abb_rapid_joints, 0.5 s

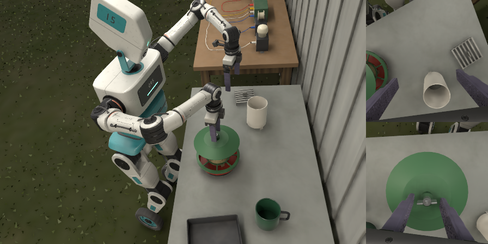R joints 106 14 -100 88 -74 84 -115, 456 -21 980, 0 0 -100, -12 99 0, 56. L joints 135 51 -124 103 117 -87 43, 437 279 1058, 0 0 -100, 0 100 0, 128. Torso joints 358. Base. Camera 854 -876 2049, -39 59 -71, 90 42 -14
T_ROB_R: MoveAbsJ [105.9,14.3,-100.4,88.2,-74.2,84.4,-115.0], vmax, fine, tool0;
T_ROB_R: g_MoveTo 56.3;
T_ROB_L: MoveAbsJ [134.8,51.0,-124.0,103.0,116.5,-87.4,43.2], vmax, fine, tool0;
T_ROB_L: g_MoveTo 128.0;
Set_torso [358.3];
Set_base [0.0,0.0,0.0];

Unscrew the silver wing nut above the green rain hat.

T_ROB_R: g_MoveTo 52.3;
